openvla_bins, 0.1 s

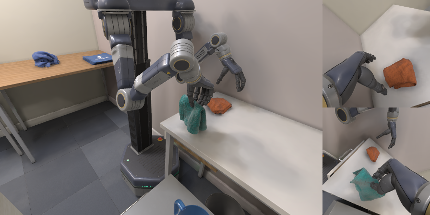R 137 -21 609, 3 83 56, 74 -40 55, 6, tips 15 27 124, 21 48 125, 5 48 126, -12 47 122, -27 49 109. L 351 -114 801, -1 85 53, -68 -40 62, 96, tips 15 12 123, 21 -105 124, 4 -106 125, -13 -107 122, -28 -104 102. Base. Camera 1313, 1 -84 -54

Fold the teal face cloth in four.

120 127 131 128 128 128 0 128 128 128 128 128 128 128 128 128 128 128 128 128 128 128 128 128 128 128 128 128 255 128 128 128 128 128 128 128 128 128 128 128 128 128 128 128 128 128 128
